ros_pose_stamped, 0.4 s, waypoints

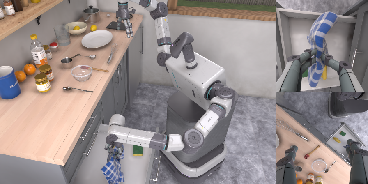R 402 -398 720, 0 0 -100, 0 100 0, 126, tips 0 -75 146, 12 74 147, -12 74 147. L 770 70 249, 15 -5 -99, 69 -71 14, 1, tips 0 3 143, 12 -15 145, -12 -15 145. Camera 1087 818 1312, -43 -66 -61, -84 55 0
right_pose: {position: {x: 0.4025, y: -0.3976, z: 0.7199}, orientation: {x: 0.000, y: -1.000, z: -0.001, w: 0.001}}
right_gripper: {position: 0.1261}
right_thumb: {thumb_x: 0.0000, thumb_y: -0.0749, thumb_z: 0.1456}
right_index: {index_x: 0.0115, index_y: 0.0736, index_z: 0.1467}
right_middle: {middle_x: -0.0115, middle_y: 0.0736, middle_z: 0.1467}
left_pose: {position: {x: 0.7697, y: 0.0696, z: 0.2486}, orientation: {x: 0.922, y: 0.380, z: 0.063, w: 0.052}}
left_gripper: {position: 0.0008}
left_thumb: {thumb_x: 0.0000, thumb_y: 0.0029, thumb_z: 0.1427}
left_index: {index_x: 0.0115, index_y: -0.0153, index_z: 0.1453}
left_middle: {middle_x: -0.0115, middle_y: -0.0147, middle_z: 0.1452}

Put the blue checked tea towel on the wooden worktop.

right_pose: {position: {x: 0.4027, y: -0.3975, z: 0.7196}, orientation: {x: 0.000, y: -1.000, z: 0.000, w: 0.000}}
left_pose: {position: {x: 0.7794, y: 0.0580, z: 0.4012}, orientation: {x: 0.888, y: 0.367, z: 0.210, w: 0.181}}
left_gripper: {position: 0.0004}
left_thumb: {thumb_x: 0.0000, thumb_y: -0.0208, thumb_z: 0.1266}
left_index: {index_x: 0.0115, index_y: 0.0053, index_z: 0.1364}
left_middle: {middle_x: -0.0115, middle_y: 0.0066, middle_z: 0.1355}
